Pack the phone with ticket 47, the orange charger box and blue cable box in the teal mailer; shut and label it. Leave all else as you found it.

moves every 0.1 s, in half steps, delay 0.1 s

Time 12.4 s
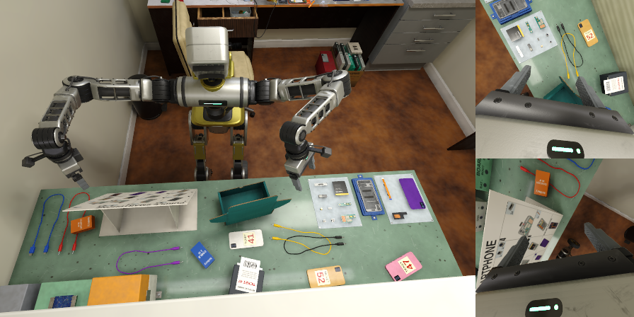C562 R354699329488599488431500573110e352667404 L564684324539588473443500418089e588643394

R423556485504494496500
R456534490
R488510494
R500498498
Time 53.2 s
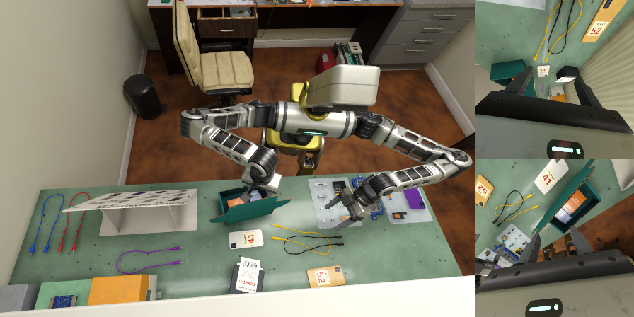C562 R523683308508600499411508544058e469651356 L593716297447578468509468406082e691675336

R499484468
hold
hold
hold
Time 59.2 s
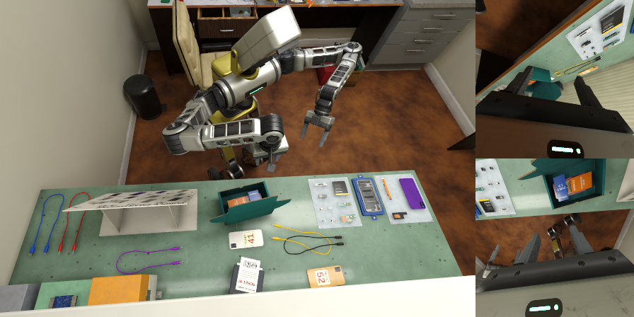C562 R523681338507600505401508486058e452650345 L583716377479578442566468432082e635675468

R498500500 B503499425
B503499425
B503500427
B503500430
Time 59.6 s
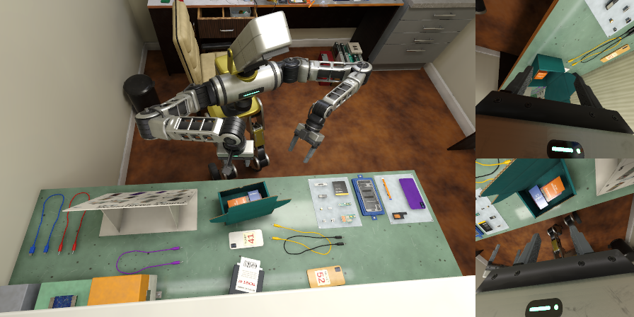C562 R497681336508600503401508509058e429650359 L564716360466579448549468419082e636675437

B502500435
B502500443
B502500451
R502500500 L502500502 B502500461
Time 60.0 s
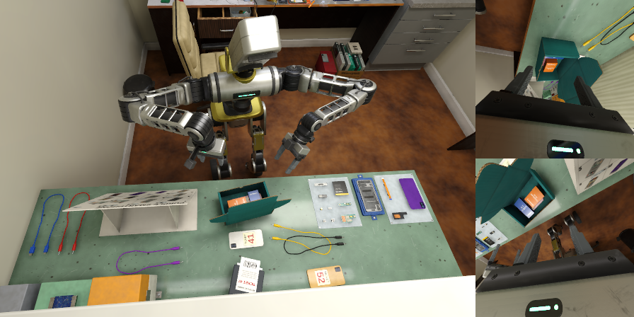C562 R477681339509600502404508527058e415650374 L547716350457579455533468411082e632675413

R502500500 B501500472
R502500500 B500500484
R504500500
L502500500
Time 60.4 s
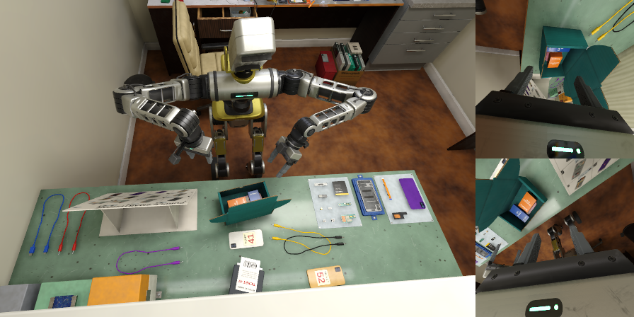C562 R472681340509600501406508532058e411650379 L542716348455579458528468410082e630675406

L502500500
hold
hold
R507524466504522498497 L517498469508500498496
R513548431508544498500 L534494439518500497500
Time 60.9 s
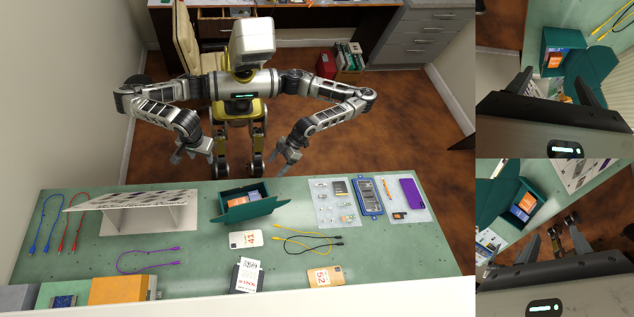C562 R472681340509600501406508534058e412651377 L543716347455579458528468409082e630674405

R517558417510550498497 L539492426522502497496
R517554419510550496500 L539486428522502497500
R515552421508550496497 L535482431522502495496
R515554419508550496500e545518466 L531486429524502495500
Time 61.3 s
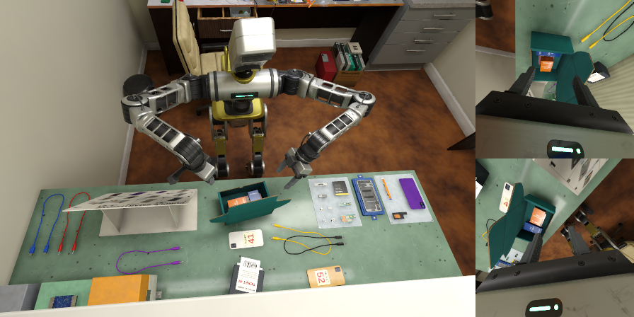C562 R476694322513599505426506567049e421655369 L551714332457586473527483405069e624673397

R517556419508552496497 L529494425524500495496
R517556419508552496500 L525498429524500495500
R517554417508550496500 L514500457514500497496
R515550423508546498500 L505500486
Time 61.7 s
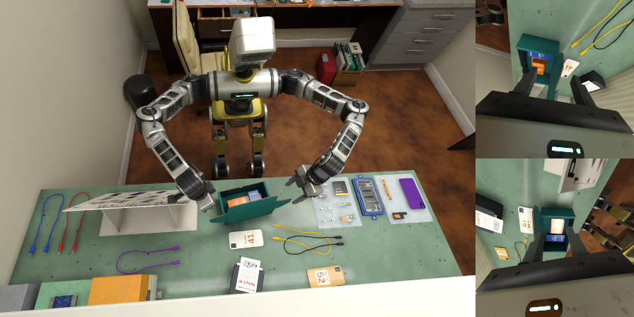C562 R479706304518598506458502591046e434662361 L557712317459591490525500403061e613672385

R510530456504530498500 L504500498500498500496
hold
L498498500498500500496
R500498500
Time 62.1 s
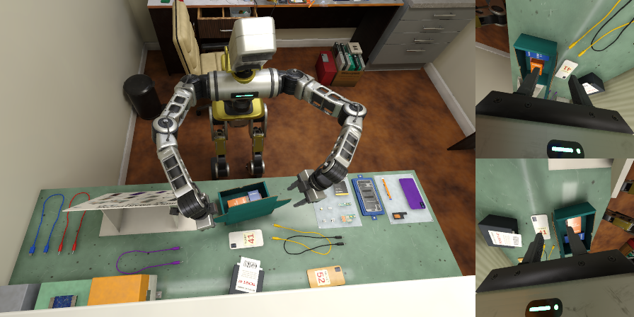C562 R481712296521598506475500597046e440665358 L557712316459591490525501403053e613672385

L502500500500500500496
hold
R500504500500500500497 L498504500500500500496
R504520500500500502500 L492518498500498498500
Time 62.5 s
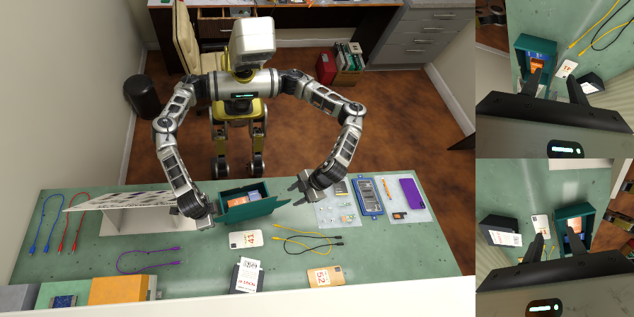C562 R481712296521598505475500597043e440665358 L557712316459591489525500403045e613672385

R508536498500498502497 L488536496500498498496
R510544498 L484542495
R510540502500500500497 L484538497500500500496
R504524502 L488522498
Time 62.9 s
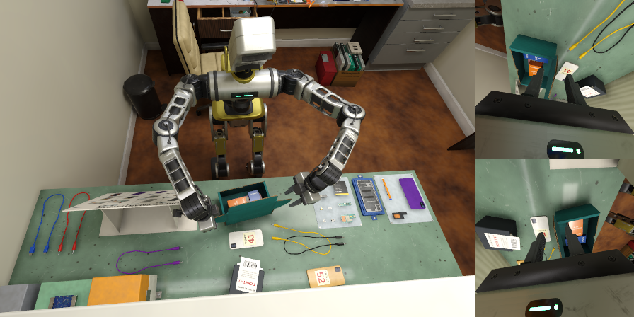C562 R483719296520598506474500596037e440669357 L554719315460591489526500403037e612675383

R500508500500500500497 L496506498500500500496
R500500500
R502498500500500500497 L502500500500498500496
R500498500
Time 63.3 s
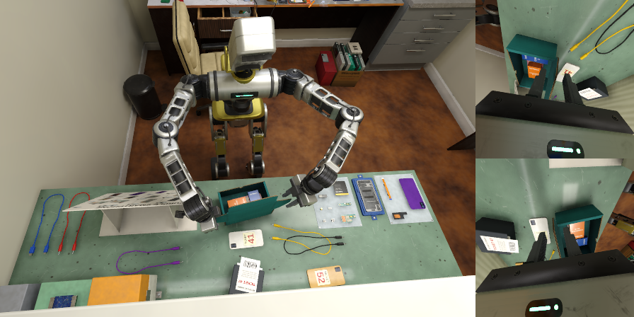C562 R483721296520598506474500597031e440669357 L553721315460591489526500403029e612676383

R500500500500500500497 L500498500500500500496
R500500500500500500469 L500498500500500500470
hold
hold
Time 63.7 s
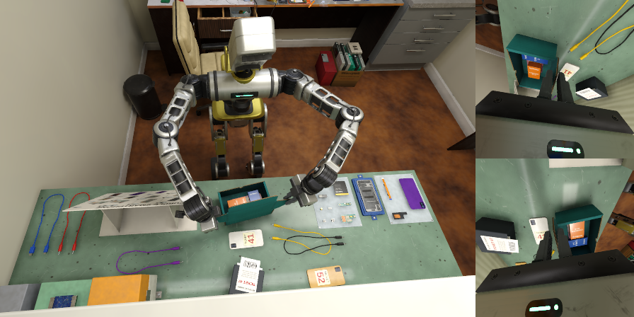C562 R483721296520598506474500597002e440669357 L553721315460591489527500404002e612676383

hold
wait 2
R498500508498516498506 L496500506498486502506e513488514
R497500516498532498500 L495498514496470502500
R497500518498536498500 L493498516496464502500
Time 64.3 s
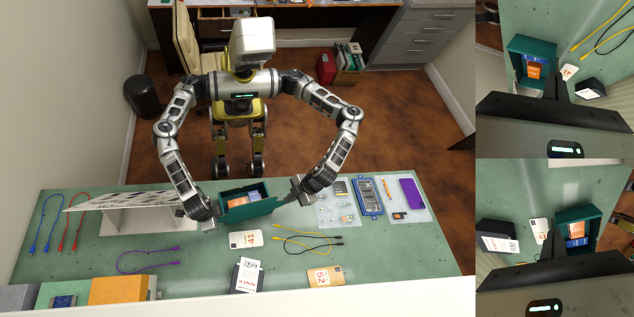C562 R483721297520598503482501598002e435668359 L553721316461591485534499406002e614674386

R499500518498538498500e465478515 L491498514498464502500
R501500518498538498500 L491498514498462502500
R503500518498538498500 L489498514498462502500
R503502518498536496500 L489500514496464502500
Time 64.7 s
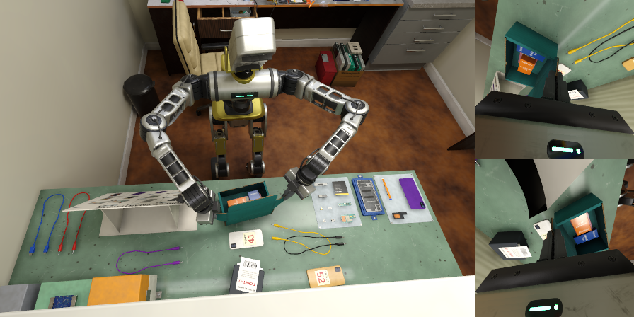C562 R483721301521598495511503599002e428664362 L551721319467590473559498419002e617671389

R503502518498536496500 L487500515496464502500
R505502518498538496500 L486500513496462502500
R507502518498538496500 L486500513496462502500
R507502518498536496500 L484502511496464502500
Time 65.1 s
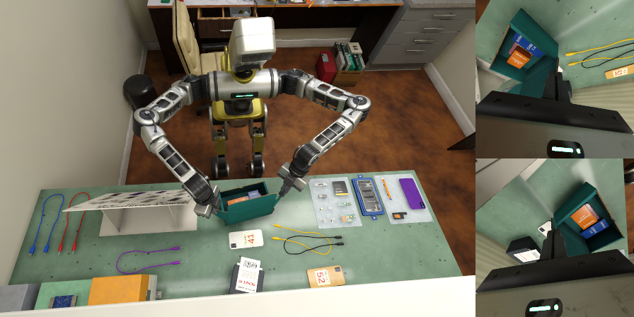C562 R483722305521597487539505592002e423661366 L549722322476589461579496439002e617668390

R507502518496536496500 L484502511496464502500
R509504518496536494500 L482502511494462502500
R509504518496536494500 L482502511494462502500
R509504516496538494500 L482502509494464502500
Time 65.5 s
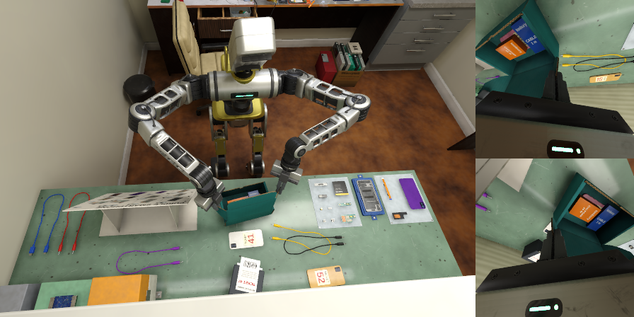C562 R485722309518595477566506575002e421657368 L545722325489586451595494468002e613665388

R511504516494538494500e502478510 L482504509492464502500
R511504516494536492500e504476510 L482504507492464504500
R511506516494536492500 L482504507492464504500
R513506514494536490500 L482506507492464504500
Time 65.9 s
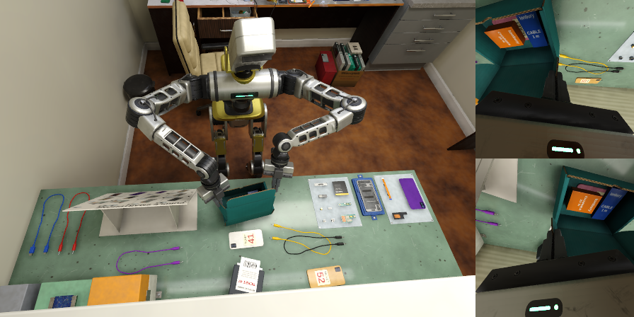C562 R487723312516593468582505556002e422653370 L542723327500583444600495492002e607663383

R513508514494536490500 L482506505490464504500e459492476
R512506512494536490500 L482506505490464504500
R512506512494534490500e504506494 L482504503488464506500
R511512514488532488500e496512494 L484510507482470505500
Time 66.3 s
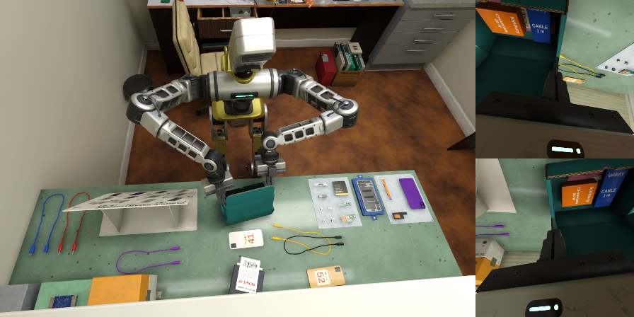C562 R490724315512591459595502531002e423651370 L538724328514579440598499521002e597663377

R507518516479526485500e492510498 L486516511476476501500
R501522518471514487500e478524499 L489520514470486497500
R497526518468504489500e472540495 L493524516466494493500
R495530516466502489500 L495526516464500491500
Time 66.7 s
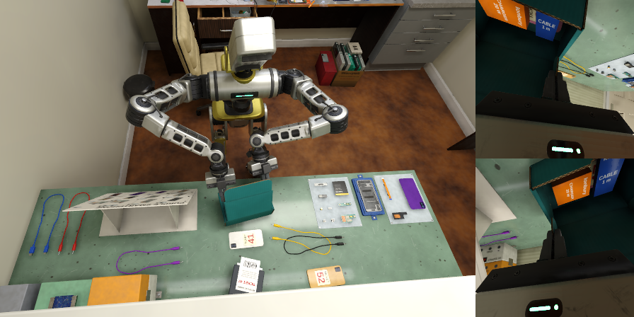C562 R491728318513580441598496517002e419656369 L535728330524565428594505535002e588665372

R497530514466500489500 L497528514464500489500
R496532512466500489500e481574487 L497528514464500489500
R496530510468500491500e482580489 L496528510466500491500
R498520506482500495500 L496516506478500495500
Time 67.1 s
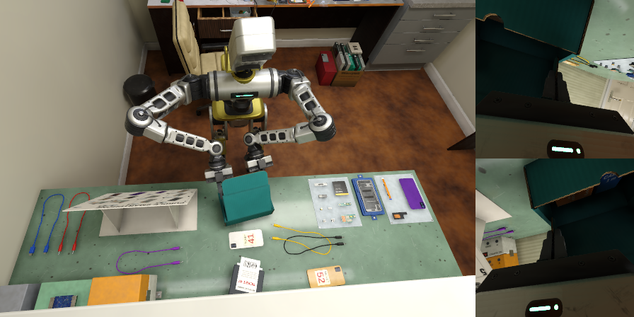C562 R490734322519559421598493518002e415671367 L535734334528540413594507533002e577674368

R500508502496500498500
hold
hold
hold
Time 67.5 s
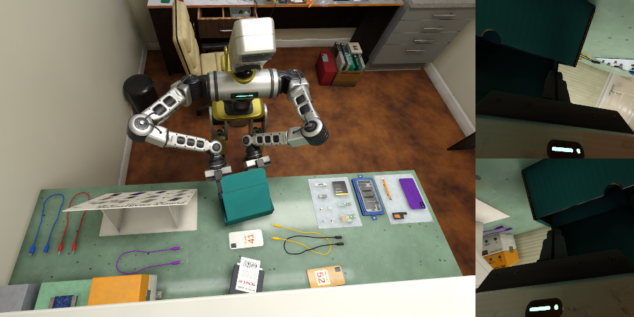C562 R490736322520554418598492519002e415673367 L534736334529534411594508533002e575675367

hold
R500502500500500500540
R500502500500500500540
R500502500500500500540
R498500498500500500519
hold
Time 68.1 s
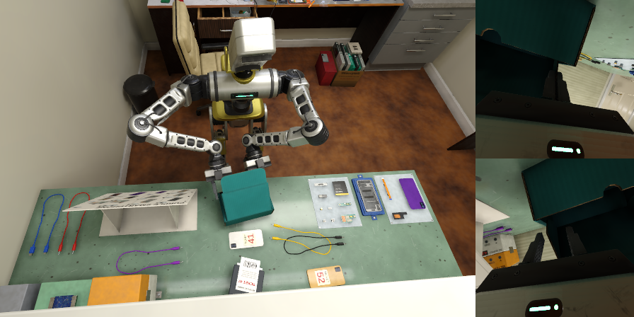C562 R490736322520554418598492519054e415673367 L534735334528535411594508533002e575675367

hold
hold
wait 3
R497490514512500504500
R489474538532500509500
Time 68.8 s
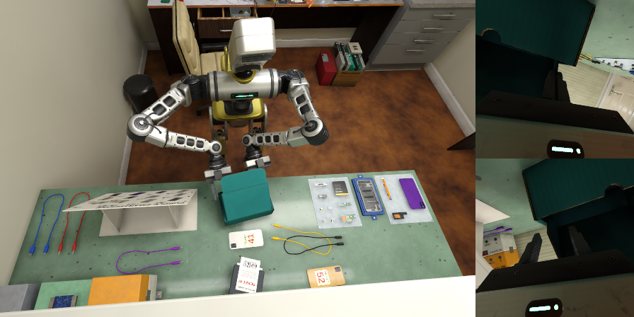C562 R490736322520555419598492519054e414671367 L534735334528535411594508533002e575675367

R488454552533492517500e483430531
R488440552515476523500e476426543
R490430542501464528500
R489428530497460530500
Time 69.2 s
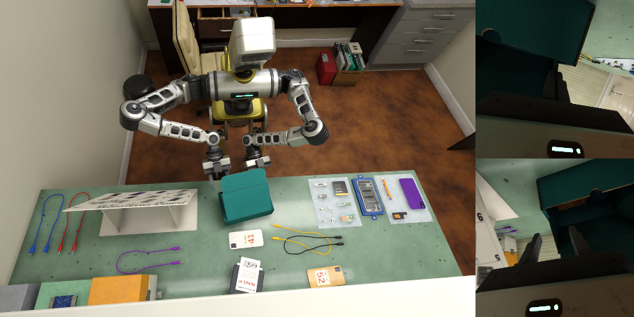C562 R487725333519570431595503530054e409657376 L534736334528535411594508533002e575675367

R493428518495458528500
R496428512495458528500
R500430508493458528500e488462544
R508432502493458528500e497464534
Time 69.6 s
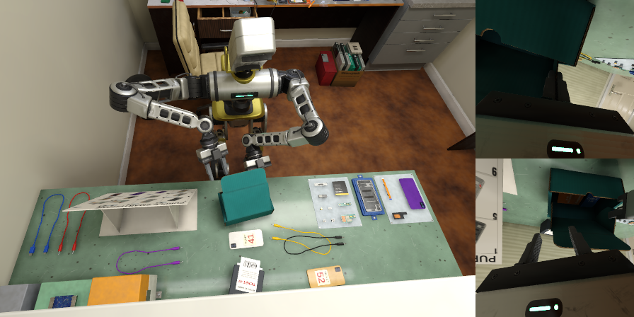C562 R486708337525572436578524557054e404648388 L534736334528535411594508533002e575675367

R518440493495458530500
R531450485495458530500
R541466478493458528500
R549482474493458528500
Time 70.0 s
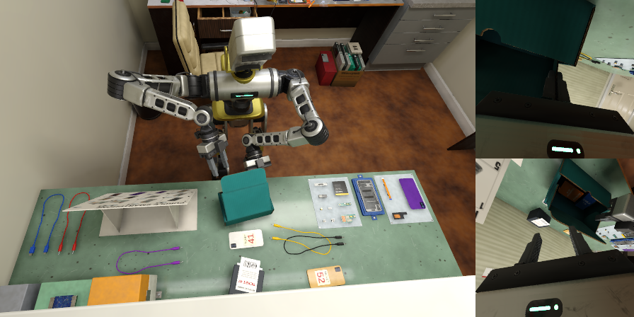C562 R491696335528576441549541576054e409642388 L534735334528535411594508533002e575675367

R551496474493458528500
R551506474493458528500
R549514478493460528500e555490468
R547522482493460528500e555494470
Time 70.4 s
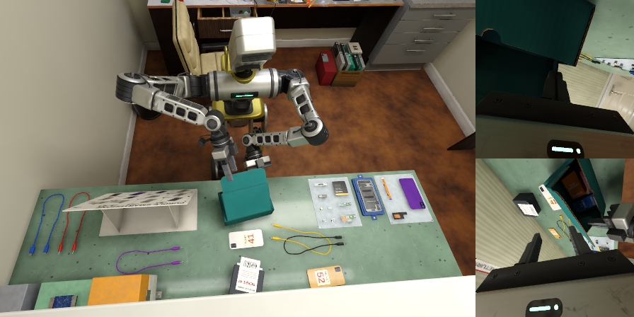C562 R502695329529579447513552584054e420639380 L534735334528535411594508533002e575675367

R540530495495462526500e543502472
R526538511497468522500e529504479
R513542524497478514500e516504487
R501542530e502504496
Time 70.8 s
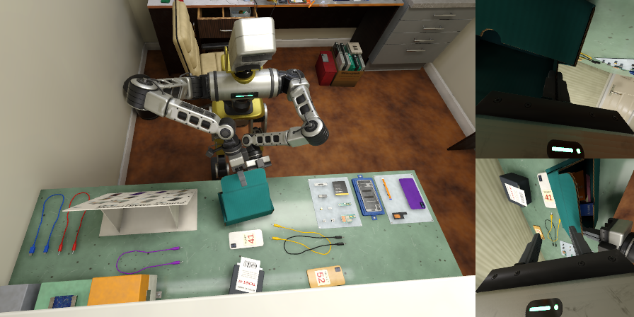C562 R510703329528583451481554582054e428640376 L534736334528535411594508533002e575675367

R495546526e500506496
R495552518500500500500
R496558510
R500558500
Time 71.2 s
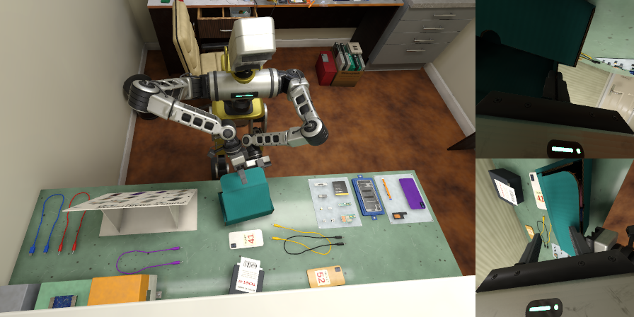C562 R509713334528583451478555580054e428642374 L534736334529534410594508533002e575675367

R500544496
R500528496
hold
hold
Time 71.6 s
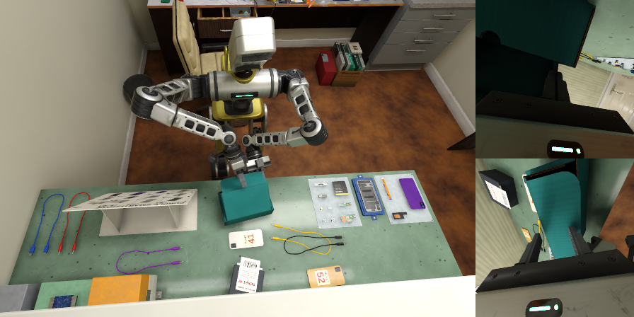C562 R510720334528583451478555580054e429644371 L534736334528534410594508533002e575675367

hold
L500500500500500500540
L500500500500500500540
L498498500500500500540
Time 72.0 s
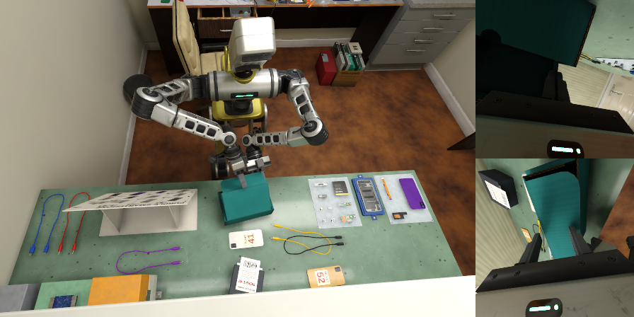C562 R509719334528583451478555580054e429644371 L534736334528534410594508533042e575675367

L498498498502500500528
hold
hold
L500500498500498502500
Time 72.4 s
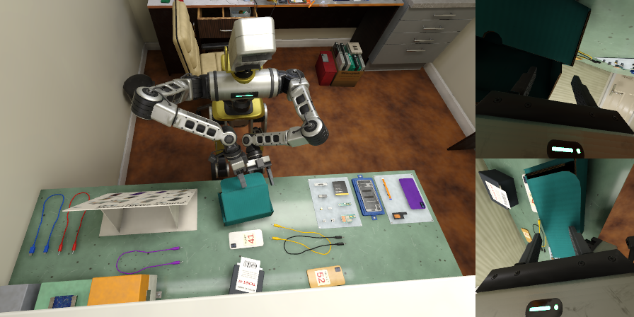C562 R509719334528583451478555580054e429644371 L534736334528534410594507532069e575675367

hold
hold
hold
L499492518e494492500
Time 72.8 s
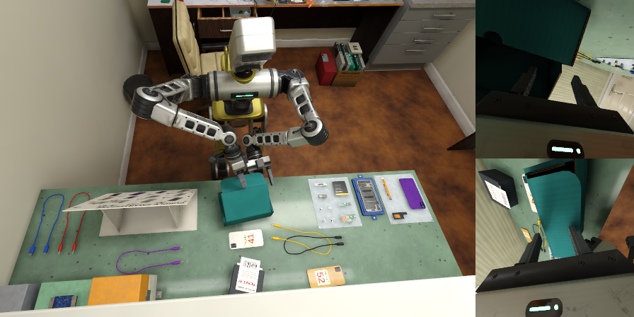C562 R510719334528583451478555580054e429644371 L534736334528534410594508533069e575675367

L500482552e478474501
L524478563e498466504
L568488547e546474510
L590492507506510498500
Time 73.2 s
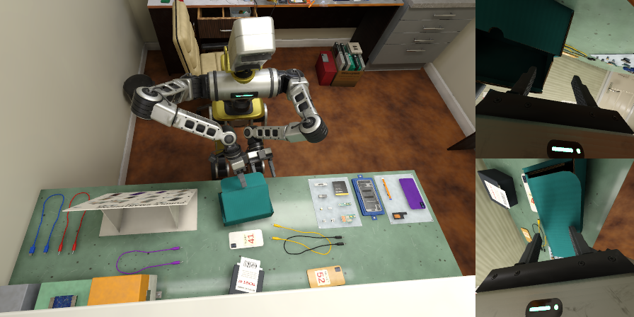C562 R510719334528583451478555581054e429644371 L541732345528534410594508532070e576670368

L583484463514528493500
L562480434520540491500e647426587
L541478416524546489500e646462601
L522484405524546489500e615494588
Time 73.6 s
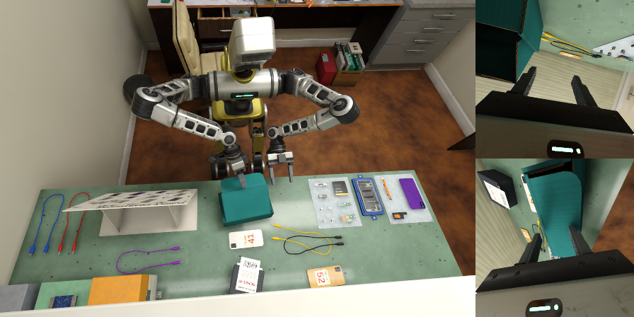C562 R510720334528583451478555581054e429644371 L555728332506545411600498506070e606656385

L506490400522546489500e572512557
L488502398522548489500e527512519
L468516401522548489500e485508481
L453524414520544491500e454500458
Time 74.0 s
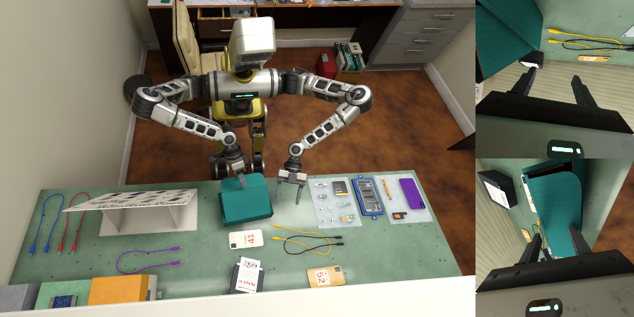C562 R509720334528583451478555581054e429644371 L554728310481559422595492470070e613658390

L443530432518538493500e434492448
L442534446518534493500e402470446
L455528462514526493500e404468458
L469512473506516496500e437486474
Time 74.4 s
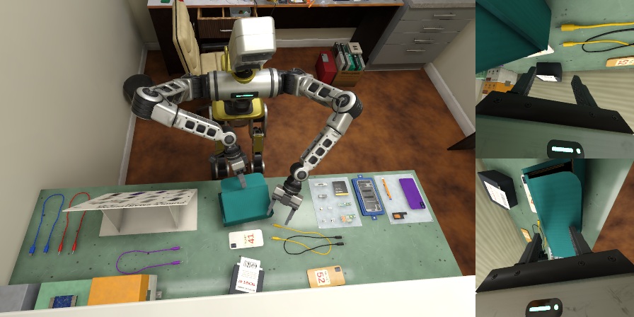C562 R509720334528583451478555581054e429644371 L543734298466570437584492446070e595653380

L477510481504512498500e475512483
L479512483504512498500e499532484
L477514485506512498500e509542486
L479512487506512498500
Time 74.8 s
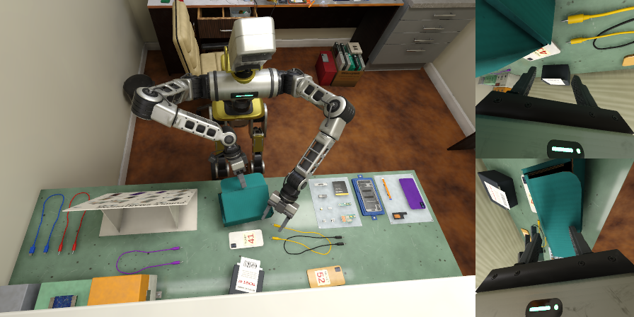C562 R509720334528583451478555581054e429644371 L538737294462572442579493439070e593659376

L481512487506512496500
L479512485506512496500
L465520477508518496500
L453530468512528494500
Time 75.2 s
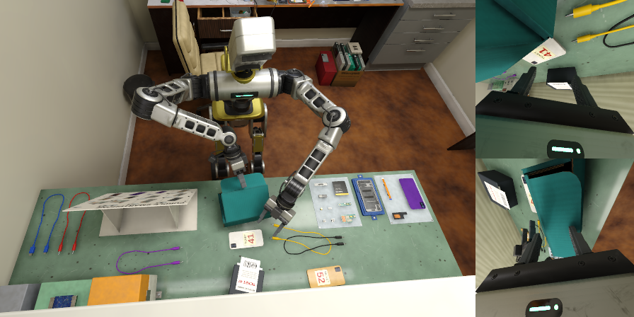C562 R509720334528583451478555581054e429644371 L532740290458576451572494430070e592671372

L445538466514532491500
L437540480514532493500
L438540498512530494500
L459526520508518496500
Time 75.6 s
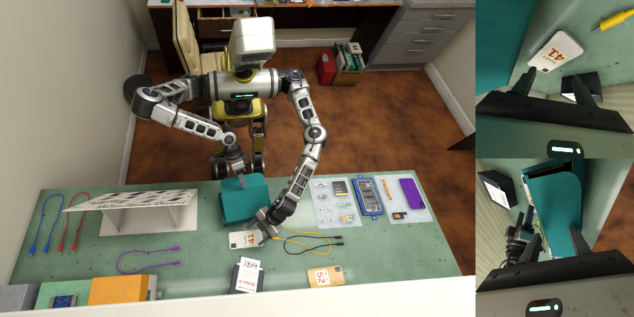C562 R509720334528583451478555581054e429644371 L519748286453583471552500415070e574687366

L481508531502506498500
L497500522
hold
hold
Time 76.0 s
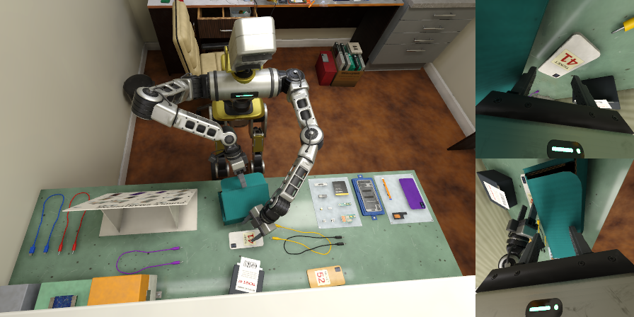C562 R509720334528583452478554581054e429644371 L516749290452584472550500413069e576686367

hold
R501516484498504500500
R503532472500506500500
R507538466504506502500
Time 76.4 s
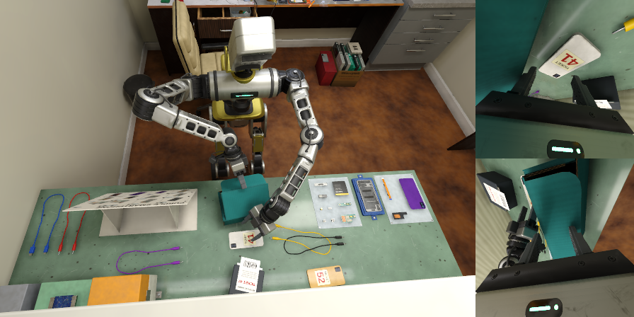C562 R510723332526583451480554582055e431646369 L516749290452584473550500413069e576686367

R507538466508504502500
R505540472512500502500e519520483
R503542482512500504500
R500542496512500504500
